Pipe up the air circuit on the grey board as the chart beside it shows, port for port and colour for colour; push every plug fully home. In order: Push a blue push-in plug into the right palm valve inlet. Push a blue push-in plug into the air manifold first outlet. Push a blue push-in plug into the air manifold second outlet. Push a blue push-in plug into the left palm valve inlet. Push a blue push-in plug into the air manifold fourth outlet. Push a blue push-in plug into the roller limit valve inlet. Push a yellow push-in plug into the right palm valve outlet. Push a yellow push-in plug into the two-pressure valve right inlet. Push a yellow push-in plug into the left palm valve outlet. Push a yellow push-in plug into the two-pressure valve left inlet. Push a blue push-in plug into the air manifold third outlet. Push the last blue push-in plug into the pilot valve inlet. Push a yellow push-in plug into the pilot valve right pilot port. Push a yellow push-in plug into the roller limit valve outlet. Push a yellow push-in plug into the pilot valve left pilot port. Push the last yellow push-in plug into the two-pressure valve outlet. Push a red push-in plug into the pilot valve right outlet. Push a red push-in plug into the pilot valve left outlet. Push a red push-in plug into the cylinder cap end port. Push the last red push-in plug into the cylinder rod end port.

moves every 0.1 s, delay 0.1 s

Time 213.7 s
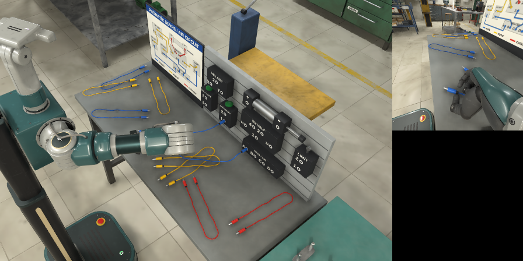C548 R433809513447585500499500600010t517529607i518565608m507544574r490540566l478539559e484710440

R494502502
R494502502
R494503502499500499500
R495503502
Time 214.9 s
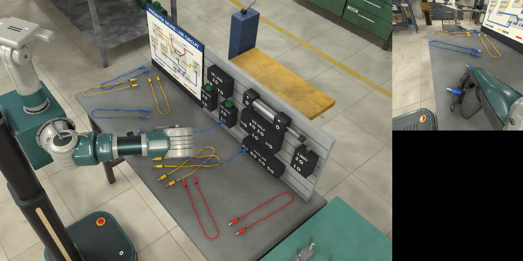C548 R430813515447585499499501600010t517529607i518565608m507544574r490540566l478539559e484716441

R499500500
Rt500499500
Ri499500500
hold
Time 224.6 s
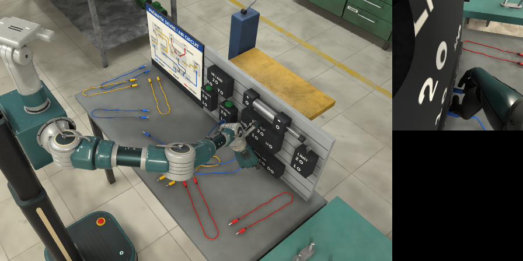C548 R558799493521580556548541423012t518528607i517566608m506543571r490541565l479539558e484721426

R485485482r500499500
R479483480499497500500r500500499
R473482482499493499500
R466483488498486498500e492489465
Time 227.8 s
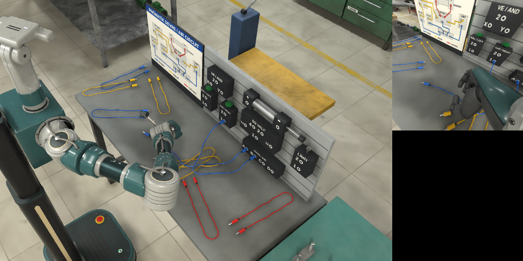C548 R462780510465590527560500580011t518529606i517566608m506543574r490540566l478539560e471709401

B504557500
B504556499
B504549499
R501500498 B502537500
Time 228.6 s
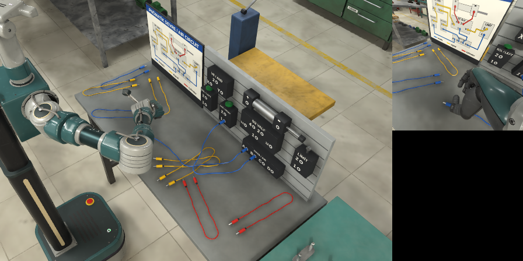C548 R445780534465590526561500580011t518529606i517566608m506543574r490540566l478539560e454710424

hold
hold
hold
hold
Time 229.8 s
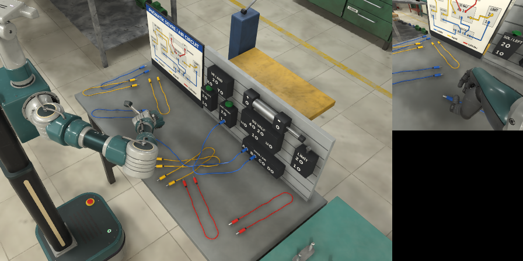C548 R445795533465590526560501580011t518529606i517566608m506543574r490540566l478539560e456716426

R496531499501500499500
R497521499
R498513500
hold
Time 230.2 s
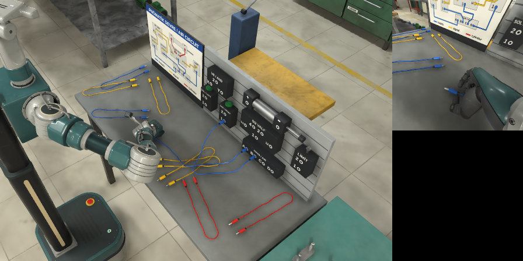C548 R444808533465590527560500580011t518529606i517566608m506543574r490540566l478539560e456726428

hold
hold
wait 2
R498500501
R498501502500499500500
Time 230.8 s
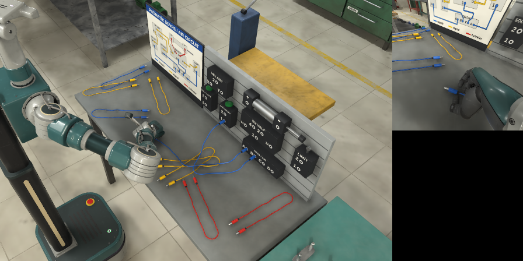C548 R444808533465590527560500580011t518529606i517566608m506543574r490540566l478539560e456727428

R498502503
R498503504
R497503504499499500500
R497503504
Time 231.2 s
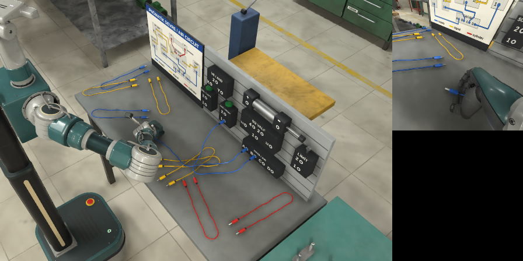C548 R444809534465590526559500580011t518529606i517566608m506543574r490540566l478539560e457727429

R498504504
R498505503500499500500
R498504502
R498504501
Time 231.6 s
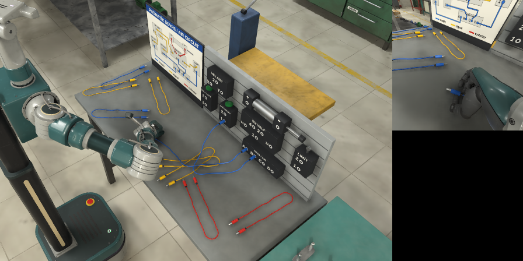C548 R443811535464590525558501581011t518529606i517566608m506543574r490540566l478539560e457728432

R499505500
R499506500e500503502
R499506501e501502503
R498506500e500503502
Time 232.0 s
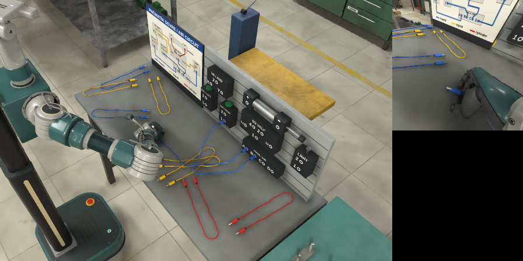C548 R443813535464590525558500581011t518529606i517566608m506543574r490540566l478539560e457729433

R499500500
Ri500500501
hold
hold
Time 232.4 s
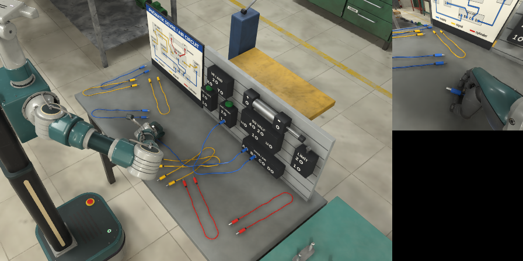C548 R444813536464590525558500581010t518529606i518565608m506543574r490540566l478539560e458729433

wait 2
Ri500499500
R498500499t500505500i500495500
hold
Ri501495500
Ri501495500
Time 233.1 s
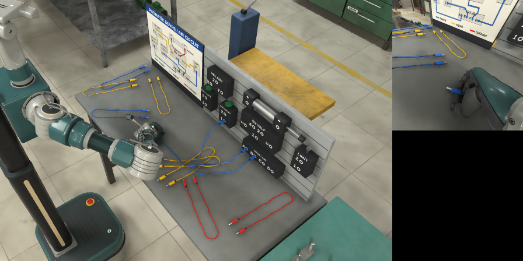C548 R443813535464590525558500581005t518533606i518561608m506543574r490540566l478539560e457729433

Rt500501500i501495500
Rt500502500i500495500
R498503500t500499499i500499499
R498505500t500502498i500497498m500500499r500500498l501500498
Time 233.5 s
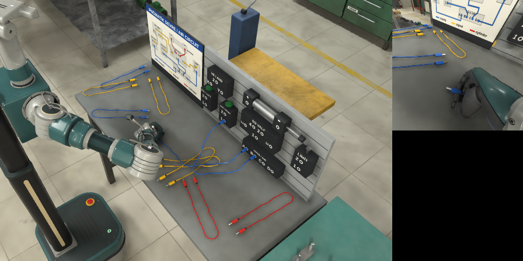C548 R443813535464590525558500581002t518534607i519557608m506543574r490540566l478539560e458729433

R498505500t501506497i501495497m501500497r500500497
Rt501507497i501493497l501500497
Rm500500497r500500497
Rt500506498m500500497r500500497l501500497
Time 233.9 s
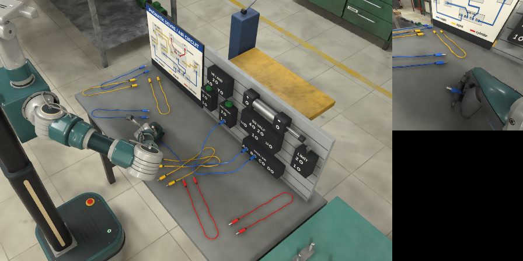C548 R443814536464590525558500582000t518535605i519556606m507543571r490540563l479539557e457730433

Rm500500497r500500497
R499503499t501511495i502489495m500500497r500500497l500500498
R499501499t502517491i504484491m500500497r500500497l500500498
R499496499500501500500i504483490m500500497
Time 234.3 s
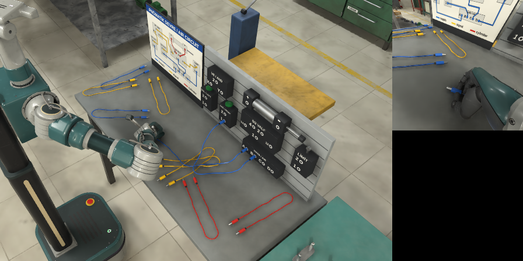C548 R443814536464590525558500582000t518535605i519556606m507543568r491540560l479539554e457730433

R499489499t502518489i504482489m500500497r499501498l500501498
R502478501500504500500t502517491i504484490m500501498
R506470502500509500500t501512494i503488493m500501498r500501498
R511464502499515500500t501508496i502491495m500501498r500501498l500501499
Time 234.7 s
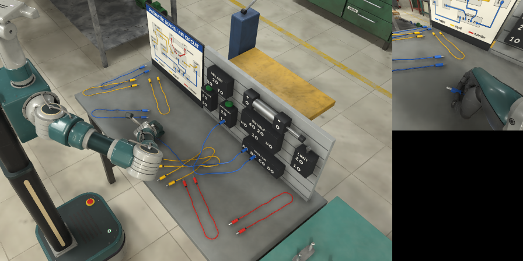C548 R444810535465590526560500580000t518535606i519556607m507544564r490541558l479540552e457728431

R516461502499521500500
R521461503499528500500t501510495r500501499l500501499e500490497
R524466503499532500500t501512494i502489493r500502499
R526474505499534501500t501514493i502487492l500501500
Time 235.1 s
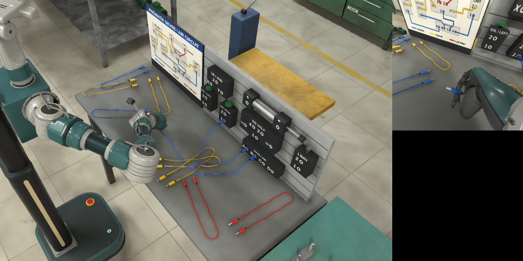C548 R451794536473590534581502559000t518535606i519556608m507545562r490542556l478541551e456724428

R526482505499535501500t502515491i503485490m500500501
R526489505499535501500t502517490i504484489
R526495504499535501500t502519489i504482488e510503530
R526499504499535501500e509505535
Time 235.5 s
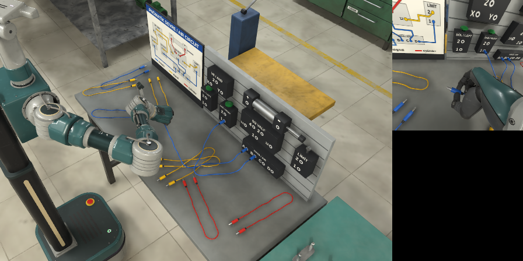C548 R463786538491590543599504513000t518535606i519556608m507545563r490543555l478542551e459724435

R526500505499535501500e508506537
R525500506500535501500i504482487e506508538
R525500506500535500500e505506538
R525501507500533501500
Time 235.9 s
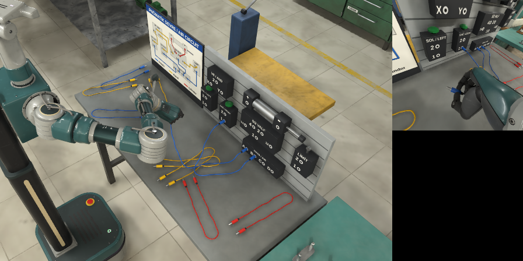C548 R475785540510590542593507463000t518535606i519556608m507545563r490543555l478542551e462726450

R526501509500530501500
R526503510500524500500t502517490i504484488
R525505513500517500500t501512494i502487492m500501499l500500499
R523506514500510500500t501508496i502491494
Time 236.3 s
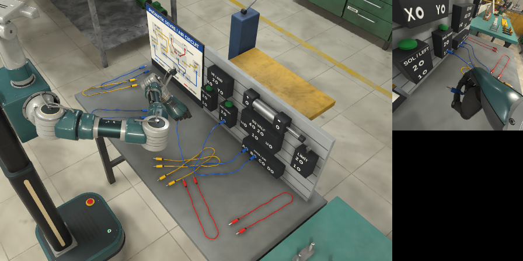C548 R488786543525590535569508428000t518535606i519556608m507545563r490543555l478542551e463729464

R519506514500505500500t501509495e498502520
R514504512t501512493i501488492e499498515
R509502508t502514492i502487491l501500501e499499510
R504501504t502512493i502488492
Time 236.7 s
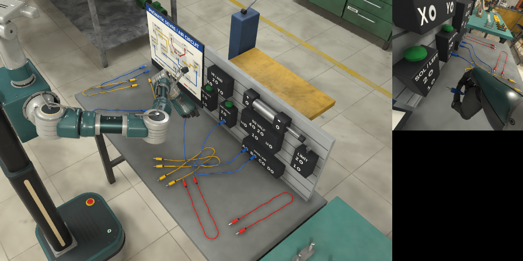C548 R497789549528590532561509421001t518535606i519556608m507546562r490543555l478542550e462730473

Rt501509496i501491495
hold
hold
R502499503500501500500
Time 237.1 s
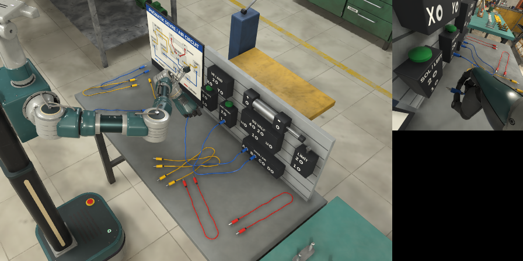C548 R498789550528590532562509422001t518535606i520556608m507546562r490543555l478542551e462730474

R506499505499502500500
R510498508499503500500
R511497508499503501500
R509498507500502501500
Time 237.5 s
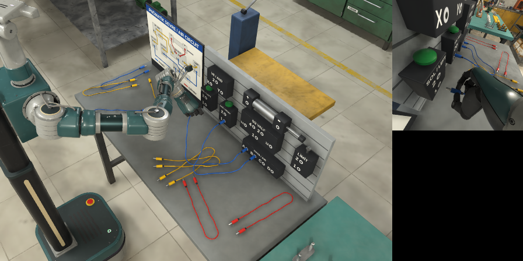C548 R501789552529591531559508420001t518535606i520556608m507546562r490543555l478542551e462731477

R506498506500501500500
R504499504
R502499503
hold
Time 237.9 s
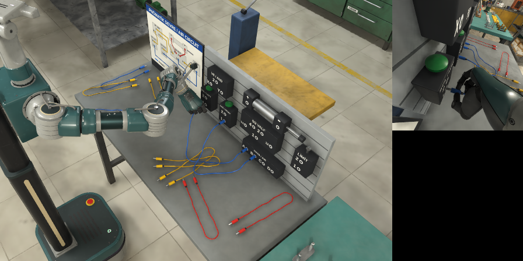C548 R504789554529591530558508419001t518535606i520556608m507546562r490543555l478542551e461730481

R499499501
hold
Rt503510495i501490494m500499501
Rt503513493i502487491r499500500
R499498502t503518489i502483487
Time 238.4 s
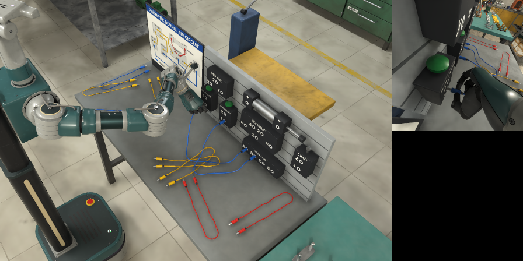C548 R505789554529591530558508419001t518535606i521556608m507545562r490543555l478542551e461731481

R500498503t504521487i503481485
R501498502t503517490i504485489m500501499
Rt503516491i504485490
R502498502500501500500t503518489i504483488
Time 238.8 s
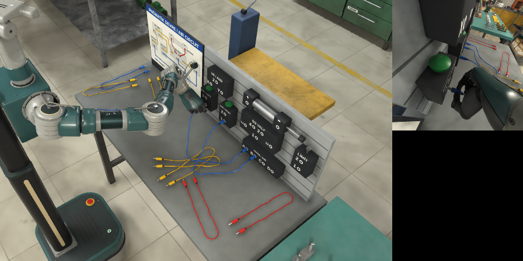C548 R505788555529591530558508419000t518535606i519556608m507545562r489543556l478542551e461731482

R502498503t504520488i505481486
R503498504500503499500t504522486i505479484m500499501
R503499505500504499500t504523485i505479483
R505498506500504500500
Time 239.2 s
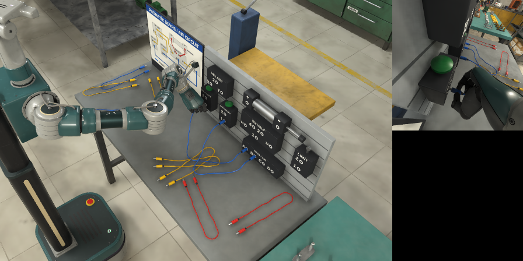C548 R506788556530591529555508417000t518535606i519556608m507545562r489543556l478542551e460731483

R507498507501504500500
R508498507
R508499508
R507499507t505523485
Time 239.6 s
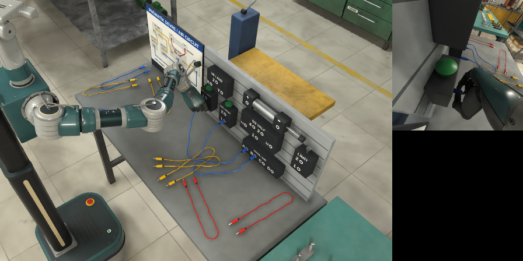C548 R507788557530591528552509415000t516536605i519556608m507545563r489543556l478542551e459731487

R507499507
hold
hold
hold
R502499503t506517490i504482488
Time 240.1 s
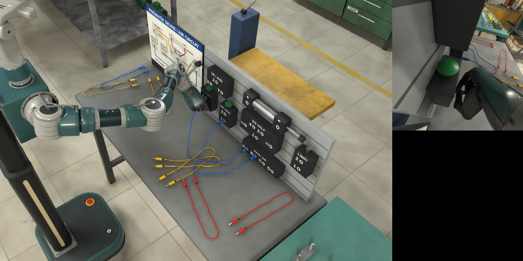C548 R508788557531591528552509415000t513537605i518557608m507545563r489543556l478542551e459731488

R499499501t502506497i501493497
R499499500t500499500i500501500
R498499501t500499500
R498499501t500498500i500501500
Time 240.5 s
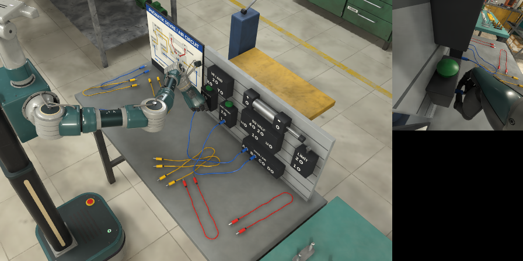C548 R508788557531591528552509415000t513536605i518558608m507545563r489543556l478542551e459731487

R496497499t500497501i500501500
R494494496t500493502i499506500m500500502r500499501l500499501e502496495
R491491493t502495501i499507499m500499506r500499502e504492493
R487487489t503497500r500498506l501498505e505493488
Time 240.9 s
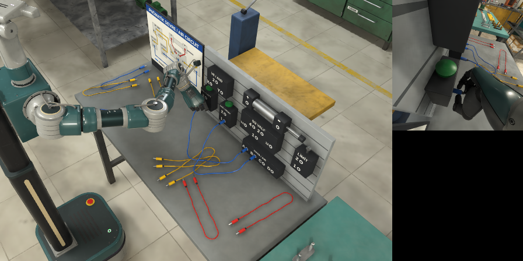C548 R506786556531591528552509415009t513530606i518564608m507544565r490542557l478541552e460729485

R482484485t504499500i500501500m500500506r500499504l501499503
R478483482500498500500m500500506r500499506l501499506
R475484481500494500500i500499500r500499505
R475488483499486500500r501498503l500499504
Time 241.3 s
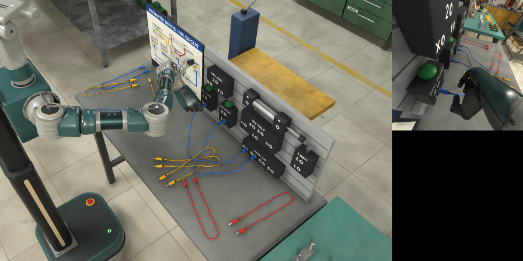C548 R498780549530591530555509417011t517529606i517565608m507544573r490541564l479539558e463727475

R477492486499480500500r500500502
R479497489499474499500r500500501e503491463
R481500492499470497500
R481502494499468494500
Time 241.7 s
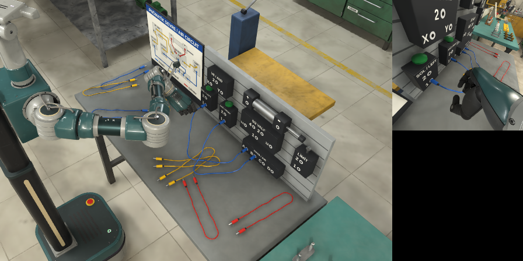C548 R489778544522591536577507437011t517529606i517565608m507544574r490540566l478539560e464725464

R481502495500468491500
R480503494501468488500
R480503494503468486500e492499458
R481503494505469485500
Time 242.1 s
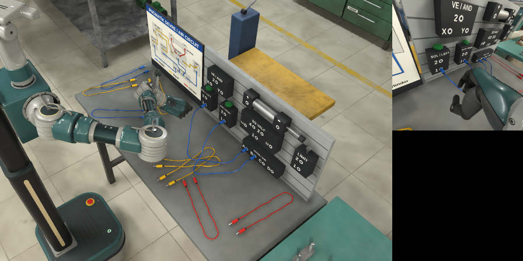C548 R482779542516588545597493479011t517529606i517565608m507544574r490540566l478539560e462724448

R481503494507469486500
R481504494509468487500
R482503494510468488500
R482503494510467490500
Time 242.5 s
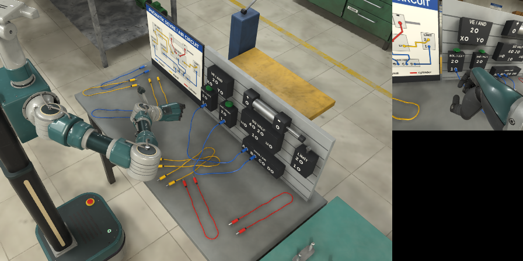C548 R474780540509580560594473522011t517529606i517565608m507544574r490540566l478539560e457725430

R483503495509467492500
R485503496506469496500
R487502497504472498500
R489502498503474500500
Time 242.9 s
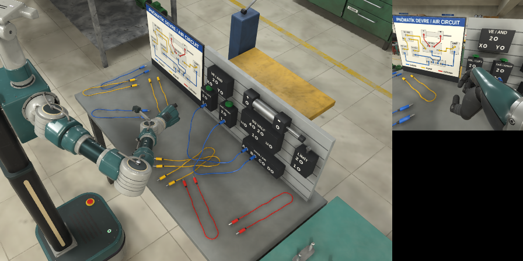C548 R466781539487573567572460557011t517529606i517565608m507544574r490540566l478539560e450726417

R490503497500477501500
R492502497498479501500
R490500500498478501500
R487500501495472501500e506513514
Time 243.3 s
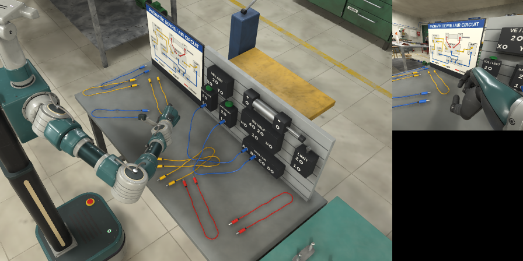C548 R461782537466574559549461578011t517529606i517565608m507544574r490540566l478539560e447732414

R485500501493468500500e511511522
R490499500494478500500
hold
hold
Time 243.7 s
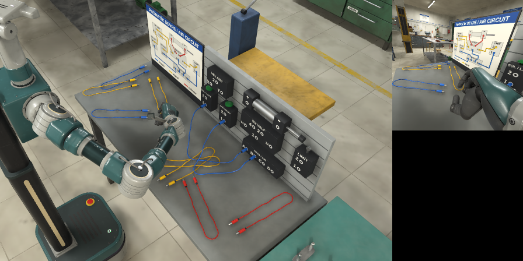C548 R456783536449577538520468593011t517529606i517565608m507544574r490540566l478539560e450736421

hold
R491500502495484498500
R484500504490468495500
R481500507487461493500
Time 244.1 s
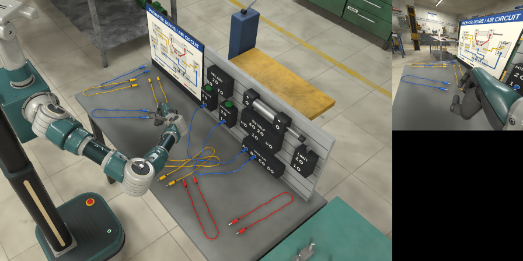C548 R454783535445580526505472596011t517529606i517565608m507544574r490540566l478539560e451736423

R481500508487460491500
R481499509489459489500
R481499509491459487500
R481499509494460488500
